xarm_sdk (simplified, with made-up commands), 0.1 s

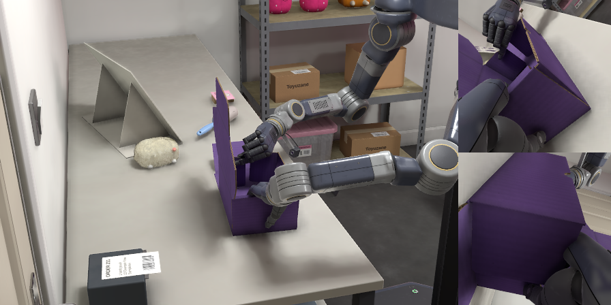R 585 -107 80, 93 -1 -36, 8 98 18, 0, tips 15 39 124, 17 50 124, 7 45 63, -10 43 56, -22 42 51. L 592 132 32, 14 -23 -96, 18 96 -21, 4, tips 15 -40 122, 20 -58 124, 5 -59 125, -12 -60 121, -28 -68 109. Base. Camera 1057 1325 792, -27 -87 -41, -95 31 -3
right.set_servo_cartesian([584.6, -107.3, 80.1, 153.3, 66.1, 150.5])
right.set_gripper_position(0)
right.move_thumb(14.9, 39.4, 123.6)
right.move_index(16.9, 50.5, 124.4)
right.move_middle(6.6, 44.8, 62.7)
right.move_ring(-9.9, 43.3, 55.8)
right.move_little(-21.7, 41.8, 50.6)
left.set_servo_cartesian([592.0, 131.8, 32.0, -167.8, 10.2, 171.7])
left.set_gripper_position(34)
left.move_thumb(15.1, -39.8, 122.4)
left.move_index(20.3, -58.4, 123.9)
left.move_middle(4.5, -58.8, 124.7)
left.move_ring(-12.3, -60.2, 121.2)
left.move_little(-28.3, -68.2, 108.8)
base.move(0.0, 0.0, 0.0)

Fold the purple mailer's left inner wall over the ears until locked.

right.set_servo_cartesian([584.4, -103.3, 73.2, 153.8, 67.2, 151.4])
right.move_thumb(25.4, 70.1, 108.2)
right.move_index(23.8, 20.5, 106.3)
right.move_middle(6.6, 44.8, 62.6)
right.move_ring(-10.0, 43.5, 55.7)
right.move_little(-21.4, 41.8, 50.6)
left.set_servo_cartesian([591.4, 131.5, 15.6, -167.2, 9.3, 172.8])
left.set_gripper_position(0)
left.move_thumb(16.1, -49.8, 119.4)
left.move_index(20.3, -55.4, 122.9)
left.move_middle(4.5, -55.8, 123.7)
left.move_ring(-12.3, -59.2, 121.2)
left.move_little(-27.3, -68.2, 108.8)
base.move(0.0, 0.1, 0.0)
